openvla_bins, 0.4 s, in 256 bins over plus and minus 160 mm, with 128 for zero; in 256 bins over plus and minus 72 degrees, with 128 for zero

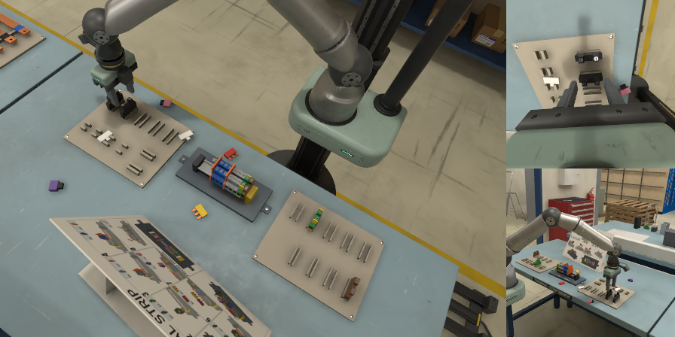R -364 -206 957, -11 50 86, 51 -71 48, 51. Base. Camera 840, 12 -50 -86

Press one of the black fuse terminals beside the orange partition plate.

127 134 138 128 128 128 118 128 128 128
